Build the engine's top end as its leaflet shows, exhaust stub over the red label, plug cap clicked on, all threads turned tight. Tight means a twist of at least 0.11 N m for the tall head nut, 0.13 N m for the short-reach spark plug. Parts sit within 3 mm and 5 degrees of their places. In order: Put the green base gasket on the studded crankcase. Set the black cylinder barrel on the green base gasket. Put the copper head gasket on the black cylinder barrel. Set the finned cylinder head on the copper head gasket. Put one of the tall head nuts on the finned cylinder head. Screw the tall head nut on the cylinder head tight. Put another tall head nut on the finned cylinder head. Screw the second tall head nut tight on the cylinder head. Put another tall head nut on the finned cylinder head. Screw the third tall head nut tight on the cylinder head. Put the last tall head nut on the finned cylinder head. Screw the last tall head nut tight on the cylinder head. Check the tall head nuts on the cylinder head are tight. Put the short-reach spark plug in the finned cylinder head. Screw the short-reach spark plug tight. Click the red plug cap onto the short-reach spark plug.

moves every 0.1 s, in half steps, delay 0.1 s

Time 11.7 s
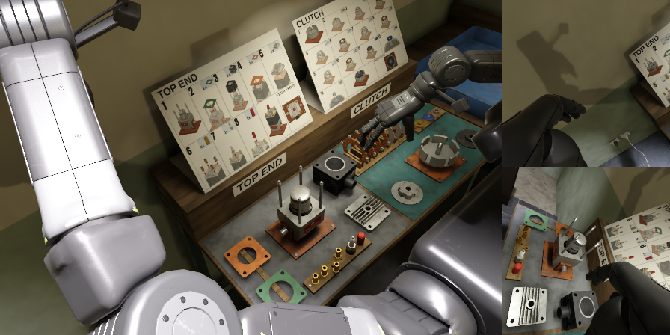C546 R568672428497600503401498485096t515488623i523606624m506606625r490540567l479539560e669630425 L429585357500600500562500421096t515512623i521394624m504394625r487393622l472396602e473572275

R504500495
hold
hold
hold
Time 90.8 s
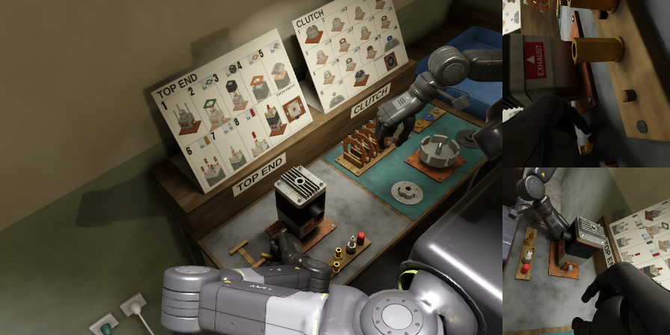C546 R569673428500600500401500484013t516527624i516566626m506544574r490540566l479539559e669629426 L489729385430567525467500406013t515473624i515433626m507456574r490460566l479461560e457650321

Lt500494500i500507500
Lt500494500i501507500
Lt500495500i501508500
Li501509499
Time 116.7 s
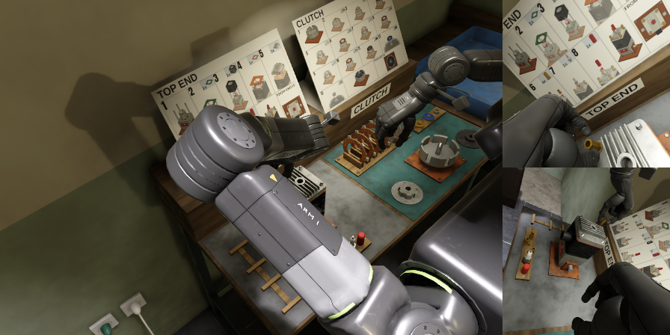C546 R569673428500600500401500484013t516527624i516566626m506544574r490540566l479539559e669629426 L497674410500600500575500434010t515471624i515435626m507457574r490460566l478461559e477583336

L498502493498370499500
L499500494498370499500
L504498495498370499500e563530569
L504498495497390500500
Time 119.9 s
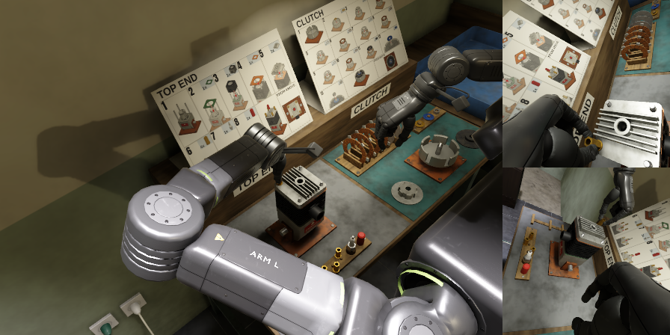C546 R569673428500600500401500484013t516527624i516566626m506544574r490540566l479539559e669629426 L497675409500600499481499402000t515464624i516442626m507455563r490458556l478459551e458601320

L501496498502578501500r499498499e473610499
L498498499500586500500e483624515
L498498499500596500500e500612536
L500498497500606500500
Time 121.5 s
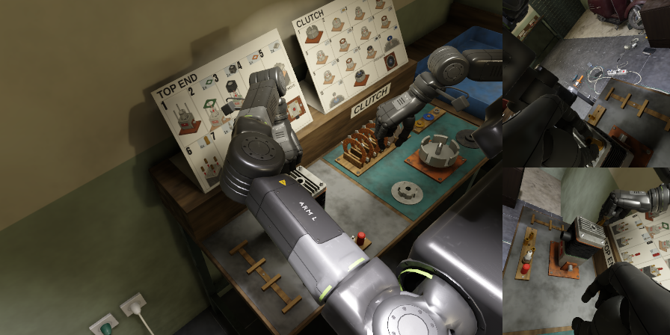C546 R569673428500600500401500484013t516527624i516566626m506544574r490540566l479539559e669629426 L497675409502600500485501599001t516464624i516443626m507455563r490457555l478458550e486616360

L498498499502520504500
hold
hold
hold
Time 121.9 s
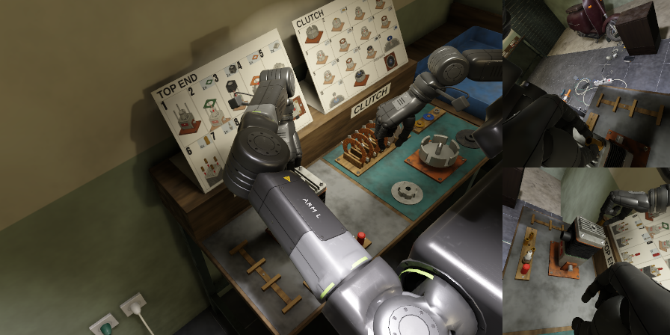C546 R569673428500600500401500484013t516527624i516566626m506544574r490540566l479539559e669628426 L497675409501600500499500600001t516464624i516442626m507455563r490457555l478458550e488614361

L498496499500498503500t500489497i502512496
L498498499500494503500t500501500i500501500
L500498497500480503500i500499500
L500498497502460504500t500501500i500499500
L498498499503426502500t500502500i500498500
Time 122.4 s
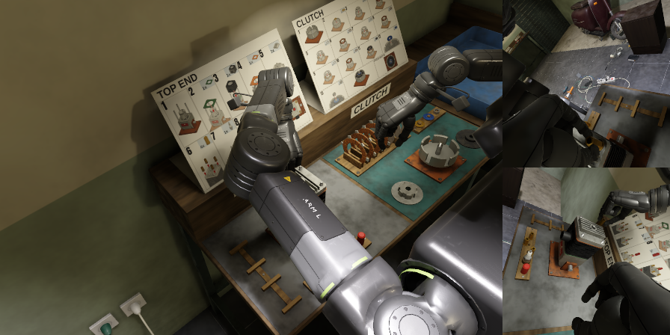C546 R569673428500600500401500484013t516527624i516566626m506544574r490540566l479539559e669628426 L498675409501600499491501600004t517466624i516440626m507455563r490457555l478458550e488615361

L497498498502396501500t500503500
L497498498500376500500t499504500i499495499m500501504r500502504l501501503
L497498498500370500500l500501503e424506438
L500498497500372500500i499497499m500501508r500502507l501502506
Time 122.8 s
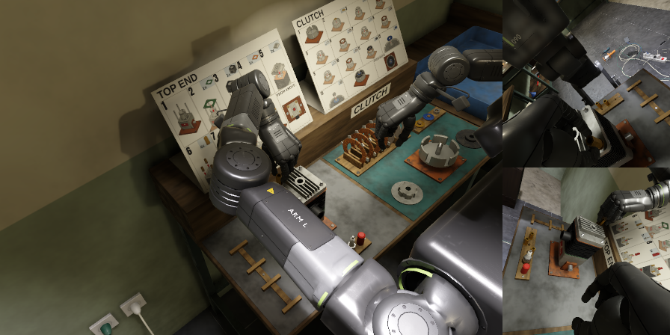C546 R569673428500600500401500484013t516527624i516566626m506544574r490540566l479539559e669628426 L498675410500600500431500572008t516470624i515437626m507456565r490458558l478459552e480618357

L500496497500372500500m499500505r500500504l500501503e417482407
L501496496501372498500t499500500i500501500m499499504r500500504
L500496497502370501500m500500502l500500502e431466393
L500498497502372501500m500500502r500500502e449452399
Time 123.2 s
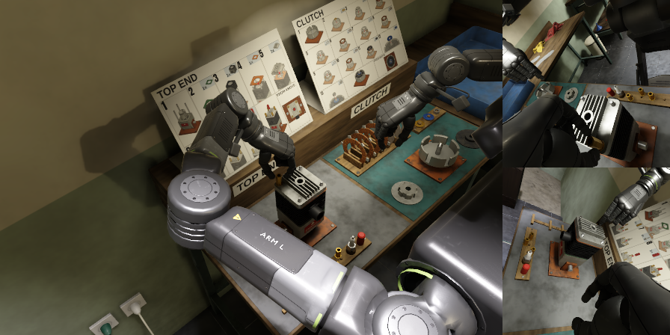C546 R569673428500600500401500484013t516527624i516566626m506544574r490540566l479539559e669629426 L497675410500600499400500497010t515471624i515435625m506456571r490459563l478460556e465616341

L500498497502372501500m500500502r500500502
L500498497503382500500m500500502l501500502e493412434
L502498497503392500500m500500502r500501501
L501498496503410500500e553372494
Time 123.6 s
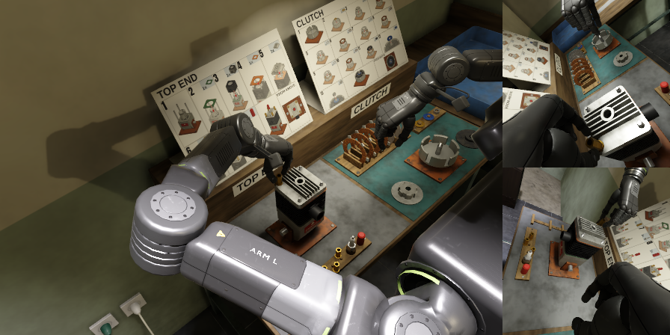C546 R569673428500600500401500484013t516527624i516566626m506544574r490540566l479539559e669629426 L497675410500600499433499426010t515471624i515436625m506456573r490459565l478460559e458605325

L501496496503436500500l500501501
L500496497502458501500
L500498497500468500500
L497498498500470500500e557444522
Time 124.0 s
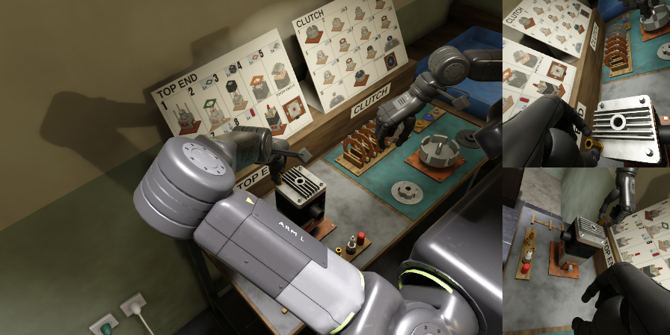C546 R569673428500600500401500484013t516527624i516566626m506544574r490540566l479539559e669629426 L498675410500600500467500406010t515471624i515436625m506456574r490460566l478461560e468585325

L498498496500472500500e545460517
L498498496500472500500e531474512
L501498496500472500500e521484509
L500498497500470500500e518488509
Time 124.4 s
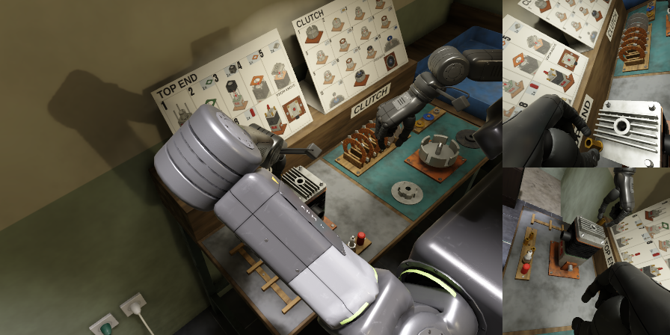C546 R569673428500600500401500484013t516527624i516566626m506544574r490540566l479539559e669629426 L497675410500600500485500401010t515471624i515436625m506456574r490460566l478461560e477577328

L501498498500460500500e500502503
L498498499500444500500e474526497
L498498499501432498500e460544499
L496496499503424500500
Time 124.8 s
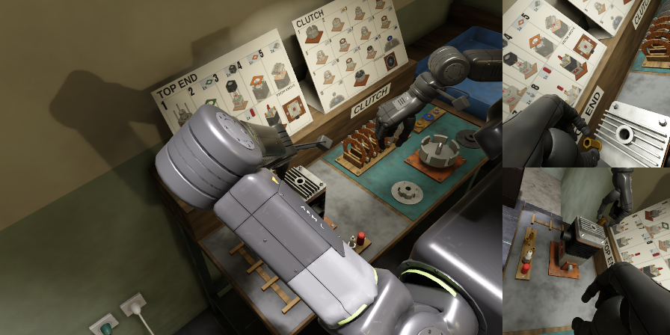C546 R569673428500600500401500484013t516527624i516566626m506544574r490540566l479539559e669629426 L497675410500600499514499401010t515471624i515436625m506456574r490460566l478461560e477577329

L498498499500408500500
L501498498500388500500e526526564
L503498500500374500500e505570575
L501500496500370500500e492604578
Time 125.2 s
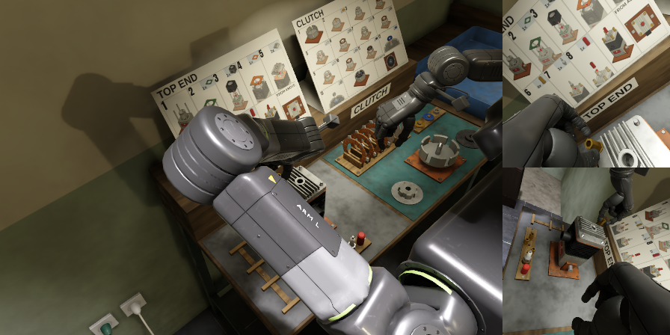C546 R569673428500600500401500484013t516527624i516566626m506544574r490540566l479539559e669629426 L497675410500600500570500428010t515471624i515436625m506456574r490460566l478461560e477582335

L497500495497370500500
L496502492497370500500
L501500496497370500500
L504500495500378500500e556530559
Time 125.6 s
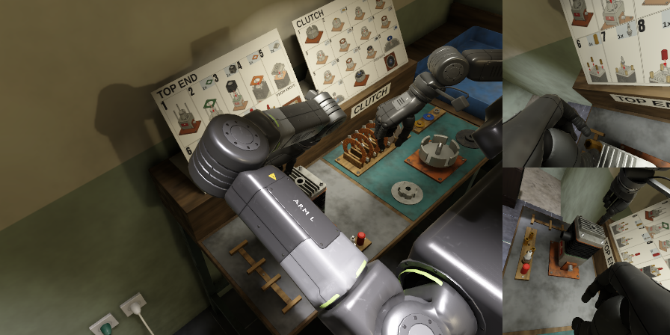C546 R569673428500600500401500484013t516527624i516566626m506544574r490540566l479539559e669629426 L497675410500600500600500504010t515471624i515436625m506456574r490460566l478461560e479597349

L504498495500418500500
L501496496500462500500
L498498496500492500500
hold
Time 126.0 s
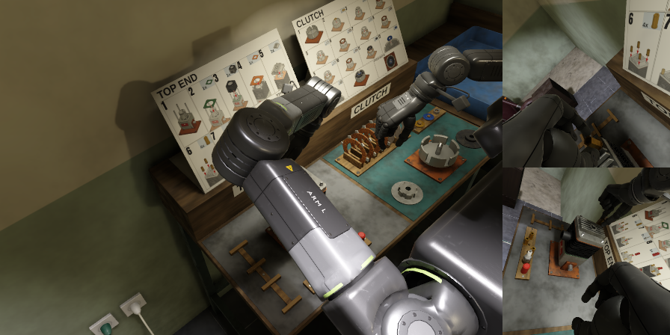C546 R569673428500600500401500484013t516527624i516566626m506544574r490540566l479539559e669629426 L497675410500600500587500549010t515471624i515436625m506456574r490460566l478461560e486601356

hold
hold
L502498497500488500500t500498500i500502500
L501500496500478500500t500495500i500504500
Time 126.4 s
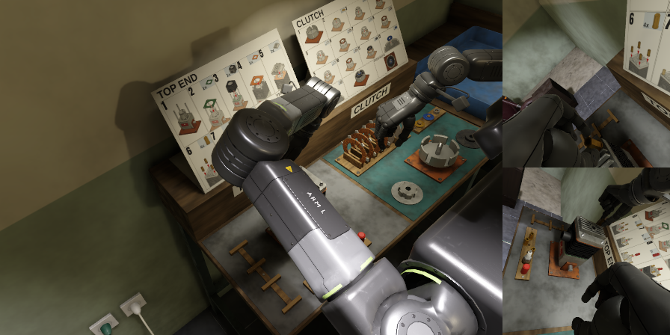C546 R569673428500600500401500484013t516527624i516566626m506544574r490540566l479539559e669629426 L497675410500600500587500549010t515471624i515436625m506456574r490460566l478461560e486601356

L501500496500480500500i500504500
L498500496500494500500t500496500i501505500
L500498497500508500500t500496500i501505500
L500498497500518500500t500496500i500499500
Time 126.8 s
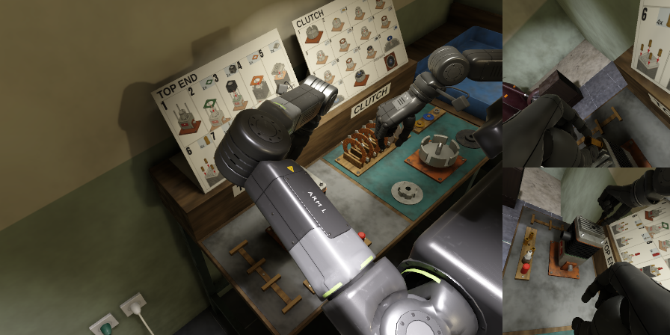C546 R569673428500600500401500484013t516527624i516566626m506544574r490540566l479539559e669629426 L497675409500600500582500557003t515466624i516440626m506456574r490460566l478461560e487602357

L500498497500534500500t500496498i500505498l501500499
L500498497501552498500t501488496i502514495m500500497r500500498l501499498
L498498496501582498500t502481492i504522491r500500497l501500497e473470466
L498496496501606498500t502479492i504523491m500500497r500500497l501500497
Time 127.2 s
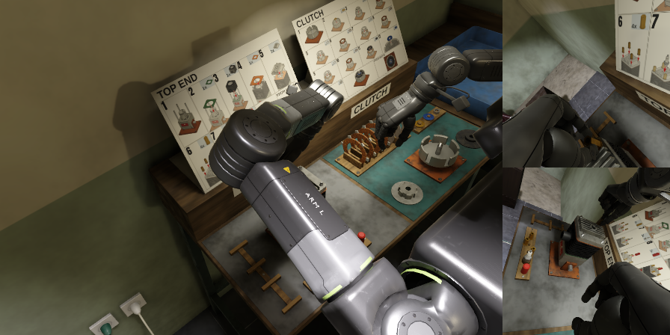C546 R569673428500600500401500484013t516527624i516566626m506544574r490540566l479539559e669629426 L497675410500600500594500535000t515464624i516441625m506456573r490460565l479461559e485601355

L500496497502620501500m500500497r500500497l501500497
L498496499502622501500i503521491m500500497r500500497e440478430
L500498500500624500500t505479492m500500497r500500497l500500498
L500496500500624500500t507479492m500500497r500499497l500500498e433494414
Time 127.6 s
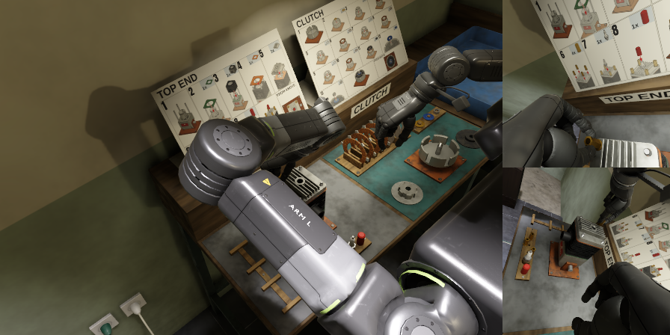C546 R569673428500600500401500484013t516527624i516566626m506544574r490540566l479539559e669629426 L497675409500600500592500460000t511463624i522444625m506456569r490460561l479461555e476595345

L500496500501624498500t509478491m500500497l500500498
L501496498501622498500t510478491m500500497r500499497l500499498e441514413
L501496498501608498500e457512428
L501496498501592498500t511479491i497519491m500499498r500499498l500499499e479500453
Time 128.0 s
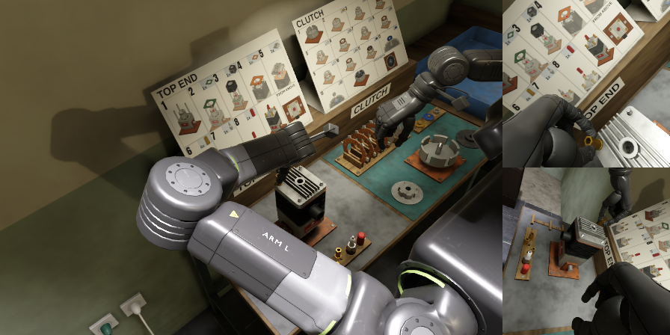C546 R569673428500600500401500484013t516527624i516566626m506544574r490540566l479539559e669629426 L497675409500600499535499406000t512463623i523444625m506456565r490459558l479460553e464596329

L503496500501582498500
L501496498500578500500
L500498500502572501500t510478491i502519492m500500499r500499499l500499499e475546483
L501496498503570500500e467580484
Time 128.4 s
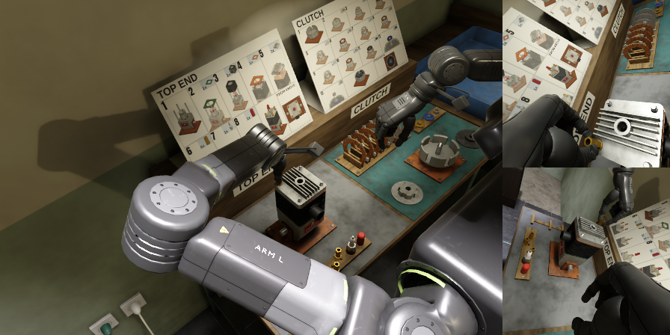C546 R569673428500600500401500484013t516527624i516566626m506544574r490540566l479539559e669629426 L497675410500600499483499401001t517465624i516443625m507455564r490458557l478459552e460597321

L501496498501574498500e465610490
L502498497500582500500t503477491i503518493r499499500e475624506
L502498497500590500500e492620527
L504498495500600500500t498478491i503519492
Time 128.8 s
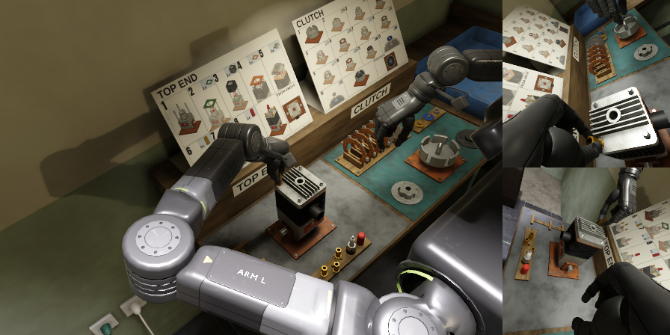C546 R569673428500600500401500484013t516527624i516566626m506544574r490540566l479539559e669629426 L497675410500600500439500421000t522464624i516442625m507455563r490457556l478459551e454615320

L504498495500612500500
L505498497500622500500t498480492i504521491
L502498497500624500500
Re499498502 L502498497500626500500e570496608
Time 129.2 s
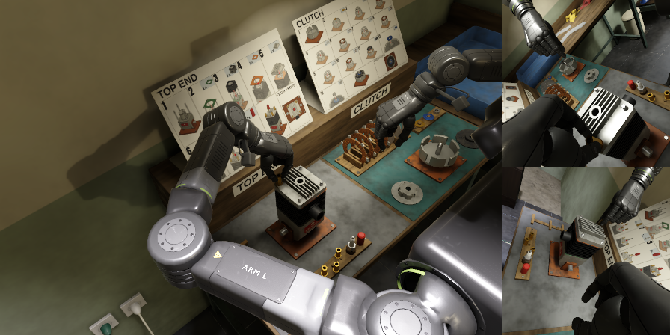C546 R569673428500600500401500484013t516527624i516566626m506544574r490540566l479539559e669629426 L497675410500600500402500481000t521463624i516442625m507455563r489457556l478459551e458629331

L501498496500626500500t498480492
L501498496500626503500e586478601
L501498496500626503500t497480492e589474587
L501498496500624503500e584448571
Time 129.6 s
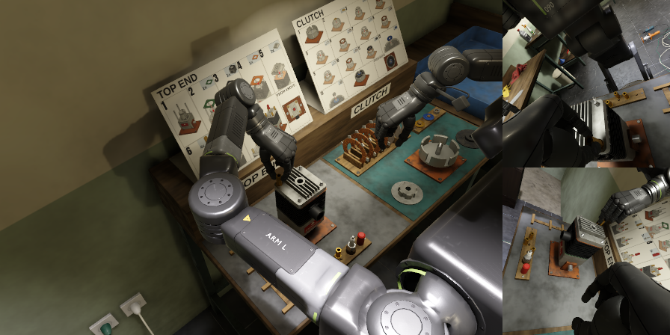C546 R569673428500600500401500484013t516527624i516566626m506544574r490540566l479539559e669628425 L497675410501600501419501559000t521464624i516442625m507455563r489457556l478459551e472628350

L498498496500624503500e580430557
L498496496500610503500t496479492e565434541
L498498496499590504500e546454523
L497498498500558503500
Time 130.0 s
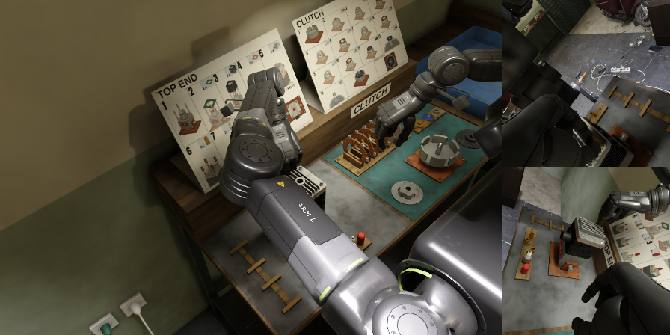C546 R569673428500600500401500484013t516527624i516566626m506544574r490540566l479539559e669628426 L498675410502600500480501598000t520464624i516442625m507455563r489457556l478459551e485617360

hold
Lt496479491
hold
hold
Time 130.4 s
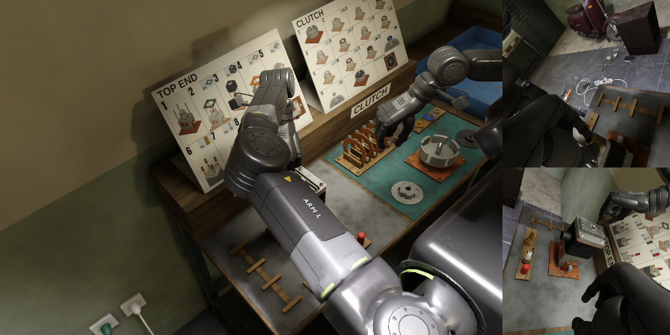C546 R569673428500600500401500484013t516527624i516566626m506544574r490540566l479539559e669628426 L497675410502600499499501600000t518464624i516442625m507455563r489457556l478459551e488615361

L500498497502498504500t498485495i503516494
L500498497502494504500t500496499i501505499
L500498497502480504500t501501500i500499500
L498498499502460501500t501501500i499499500
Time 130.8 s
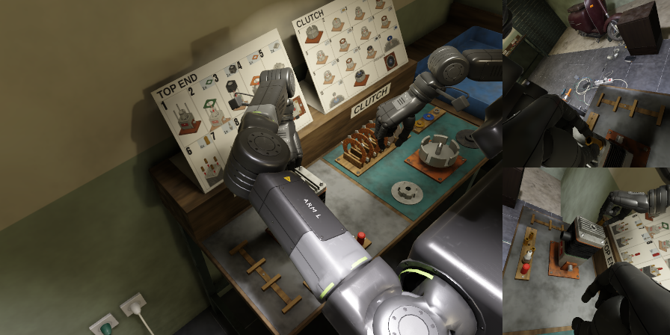C546 R569673428500600500401500484013t516527624i516566626m506544574r490540566l479539559e669628426 L498675409501600499497501600002t518465624i516441626m507455563r489457556l478459551e488615361

L498498499502426501500t500501500i499498500
L496498499502396501500t500502500i500498500
L494498498500376503500t499505499i499496499m500500502r500501502l500501501
L495498496500370500500t498504500m500501505r500502503l500501503e421506436
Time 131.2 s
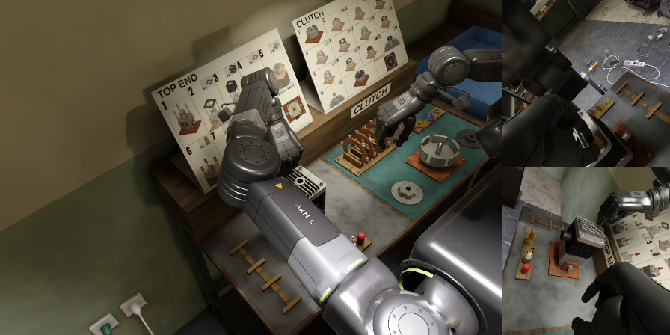C546 R569673428500600500401500484013t516527624i516566626m506544574r490540566l479539559e669628426 L498675410500600500449500586005t518467624i516438626m507455563r489457556l478459551e484618359

L498498496500368500500m500501504r501503505
L498496496501370498500t498501500m500501507r500501506l501501505e413486407
L500496497502370501500m500500504
L498498499502372501500t499500500i500501500m500499504r500500504l500500503e433466394
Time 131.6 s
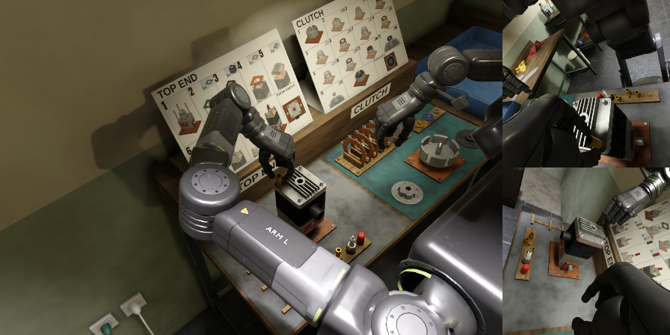C546 R569673428500600500401500484013t516527624i516566626m506544574r490540566l479539559e669628426 L497675410500600499402500518010t516470624i515435625m507457570r490460562l478460556e469618345

L500498497502370501500m500500502l500500502
L498498496503372500500m500500502r500500502l501501502e468432411
L498498496503382500500m499500502r500500501l501500501
L501498496503396500500l501500501e523388464
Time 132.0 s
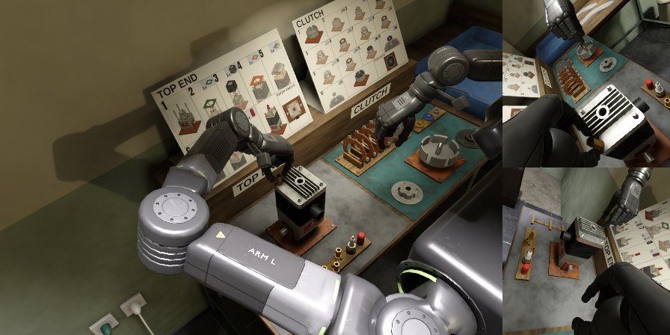C546 R569673428500600500401500484013t516527624i516566626m506544574r490540566l479539559e669628426 L497675410499600499421499439010t516471624i515436625m507457572r490460566l479461559e458610327

L502498497503410500500m500500502l500500501
L502496497503434500500m500500501
L500496497501456498500
L498498496500466500500
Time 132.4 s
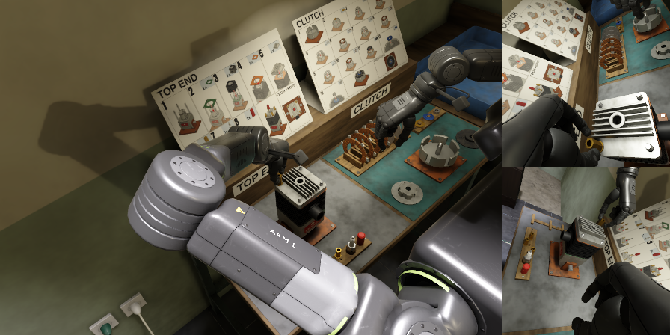C546 R569673428500600500401500484013t516527624i516566626m506544574r490540566l479539559e669628426 L497675410500600500462500407010t515471624i515436625m506457574r490460566l479461560e465589324

L497498498500468500500
L498498496500470500500e554450522
L500498497500470500500e531474512
L499500494500470500500e518486506
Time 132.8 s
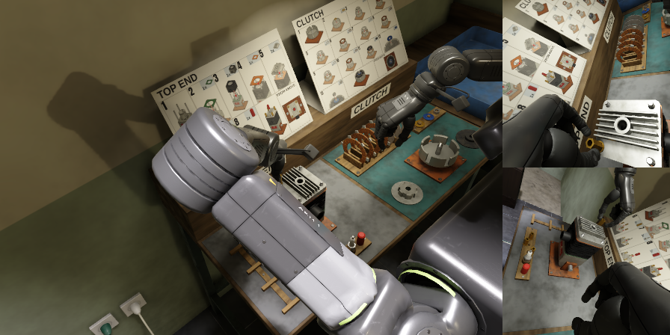C546 R569673428500600500401500484013t516527624i516566626m506544574r490540566l479539559e669628426 L497675410500600500482500402010t515471624i515436625m506457574r490460566l479461560e476577328

L498498496500466500500e513490505
L500498497500454500500e489510501
L500498500500440500500e467534500
L498498499502428501500
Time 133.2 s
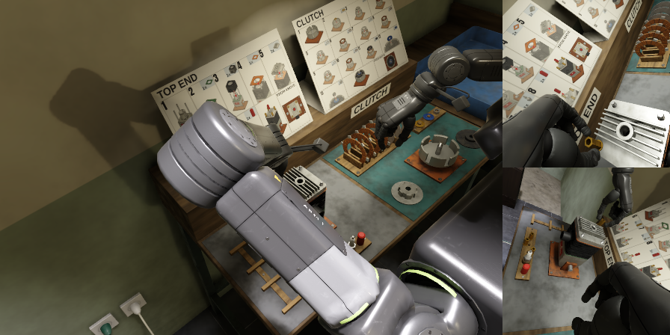C546 R569673428500600500401500484013t516527624i516566626m506544574r490540566l479539559e669628426 L497676410500600499506499400010t515471624i515436625m506457574r490460566l479461560e478576329

L497496498502418501500
L500496497502402501500e523516548
L503498500500386500500e508550562
L501500498500374500500e492590572
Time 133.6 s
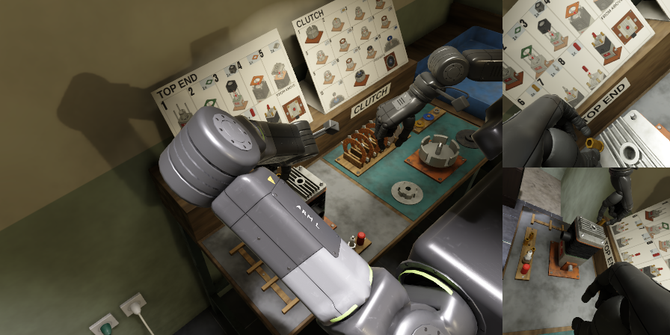C546 R569673428500600500401500484013t516527624i516566626m506544574r490540566l479539559e669628426 L497675410500600500559500419010t515471624i515436625m506457574r490460566l479461560e477581333

L498500496500372500500e504590576
L497500495498368499500
L499500494498370499500
L504500495498370499500e563532569
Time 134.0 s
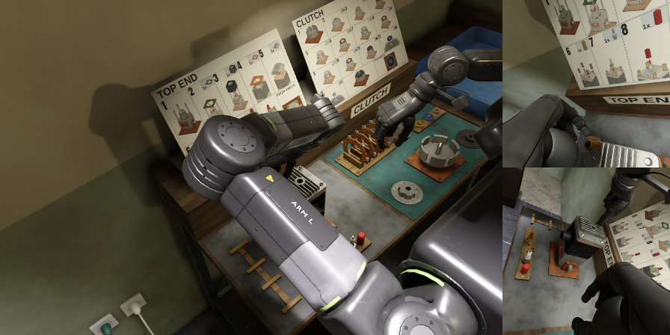C546 R569673428500600500401500484013t516527624i516566626m506544574r490540566l479539559e669628426 L496675410500600500599500489010t515471624i515436625m506457574r490460566l479461560e478595346

L505500494500388500500
L502498497500430500500
hold
L498498496500496500500
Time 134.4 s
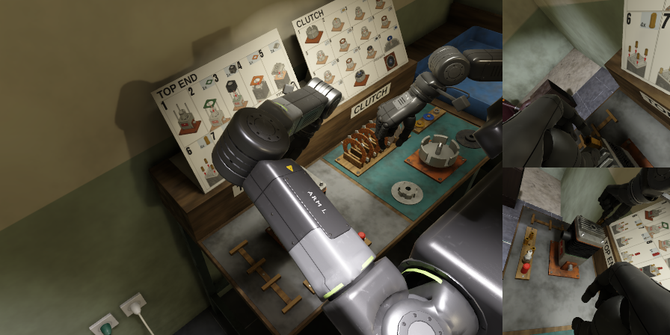C546 R569673428500600500401500484013t516527624i516566626m506544574r490540566l479539559e669628426 L497675410500600500587500549010t515471624i515436625m506457574r490460566l479461560e486600356

hold
hold
L500498497500490500500
L500498497500480500500e511502509
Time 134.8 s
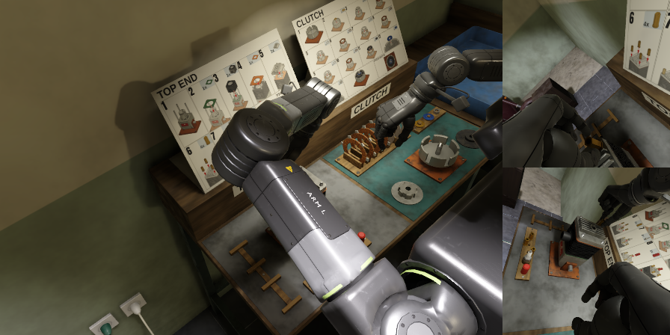C546 R569673428500600500401500484013t516527624i516566626m506544574r490540566l479539559e669628426 L497675410500600500587500549010t515471624i515436625m506457574r490460566l479461560e487601356

L500498497500472500500
L500498497500474500500e505514509
L501498496500482500500
hold
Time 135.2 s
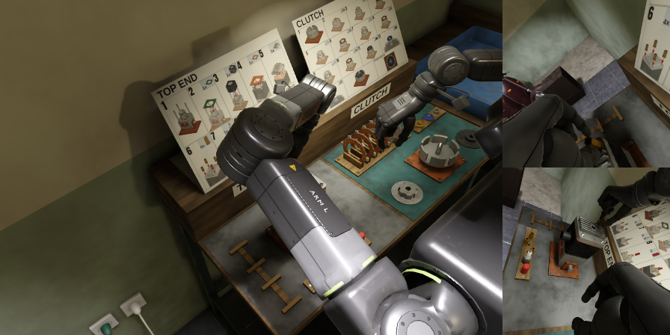C546 R569673428500600500401500484013t516527624i516566626m506544574r490540566l479539559e669628426 L497675410500600500578500563010t515471624i515436625m506457574r490460566l479461560e488602358

hold
hold
L500498497t499497500i500502500
Lt499495500i500504500
L498498496500504500500t500495500
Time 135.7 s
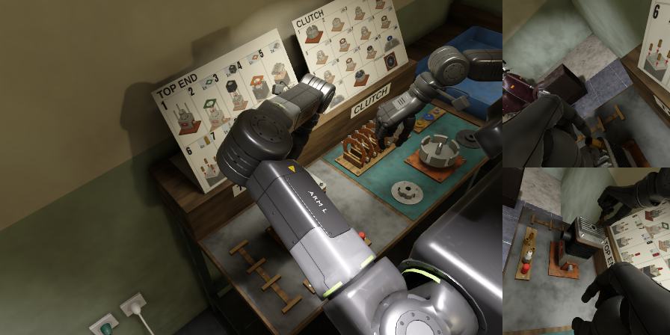C546 R569673428500600500401500484013t516527624i516566626m506544574r490540566l479539559e669628426 L497675409500600500577500564008t515469624i515436625m506457574r490460566l479461560e488603358

L498498496500506500500t500495500i500504500
L498498496500510500500t500496500i500504500
L500498497500516500500t500501500i500504500
L500498497501534498500t501495499i501504499
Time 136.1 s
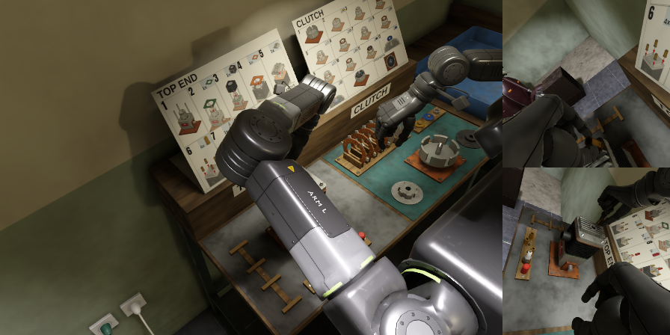C546 R569673428500600500401500484013t516527624i516566626m506544574r490540566l479539559e669628426 L497675409500600500579501561002t515466625i516440626m506457574r490460566l479461560e487603358

L500498497501552498500t501486495i502512495m500500498r500500498l500500498
L500498497501582498500t502478492i504519492m500500497r500500497l501500497
L500498497500606500500t502477491i504521491m500500497e462468455
L498498499502620501500m500500497r500500497l501499497
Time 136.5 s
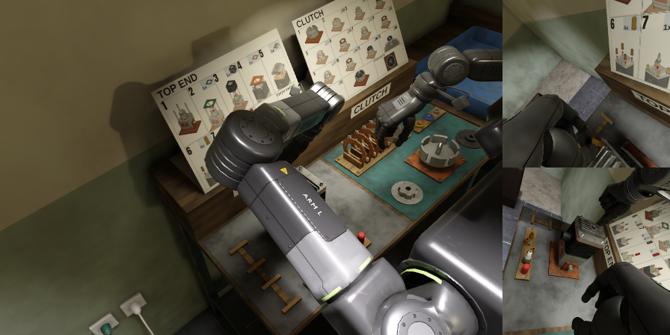C546 R569673428500600500401500484013t516527624i516566626m506544574r490540566l479539559e669628426 L497675409501600500597500525000t515464624i517441625m506456572r490460564l479461557e484600354

L497498498502624501500t504478491m500500497r500500497e443472430
L498498499500626500500t506478491m500500497l500500498
L498498499500626500500t508478491m500500497r500500497l500500498e431494413
L498498499500626500500
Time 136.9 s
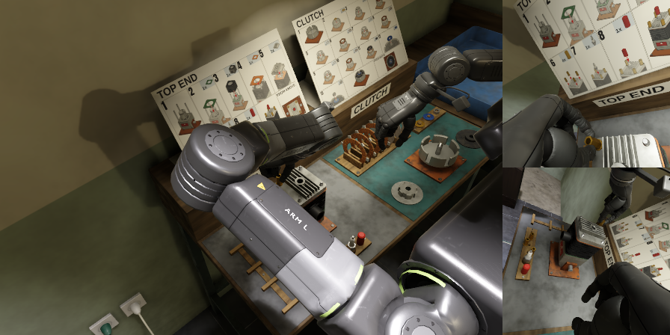C546 R569673428500600500401500484013t516527624i516566626m506544574r490540566l479539559e669628426 L497675409500600499585500447000t512463624i520443625m506456568r490460561l479460555e474595342

L500496500501624498500t509478491m500500497r500499497l500499498e438514411
L500498500501610498500e454512426
L500498500501596498500m500500497r500499498l500499498e474500446
L503498500500586500500
